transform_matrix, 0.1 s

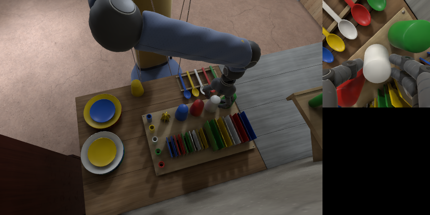R 697 88 92, 0 0 -100, 77 64 1, 51, tips 0 -37 177, 15 35 177, -15 37 178. Base. Camera 983 -315 927, -37 14 -92, 33 94 1
matrix: -0.641 0.768 0.004 0.697 0.768 0.641 0.005 0.088 0.001 0.006 -1.000 0.092; gripper: 0.051; thumb: 0.000 -0.037 0.177; index: 0.015 0.035 0.177; middle: -0.015 0.037 0.178
base: 0.000 0.000 0.000

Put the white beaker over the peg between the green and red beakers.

matrix: -0.641 0.768 0.003 0.697 0.768 0.641 0.003 0.088 0.000 0.004 -1.000 0.092; gripper: 0.062; thumb: 0.000 -0.045 0.177; index: 0.015 0.043 0.177; middle: -0.015 0.045 0.178
